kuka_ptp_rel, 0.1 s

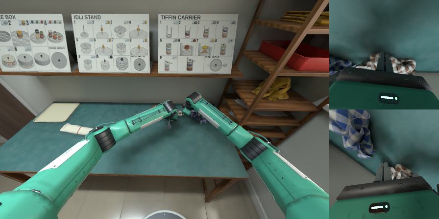R joints 53 22 -52 76 38 -79 -18, 761 -159 865, 41 4 -91, -77 55 -32, 2. L joints 60 6 -73 67 37 -75 46, 727 -35 830, 41 -4 -91, 21 97 6, 2. Torso joints 667. Base. Head 0 42. Camera 140 -1 1465, 74 0 -67, 0 -100 0

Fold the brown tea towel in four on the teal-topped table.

R: PTP_REL {A1 0.04, A2 0.81, A3 -0.50, A4 2.47, A5 0.08, A6 -1.42, A7 -0.71}
R: GRIP(0.5)
L: PTP_REL {A1 0.73, A2 1.51, A3 -0.74, A4 2.97, A5 0.95, A6 -1.41, A7 -2.27}
L: GRIP(0.0)
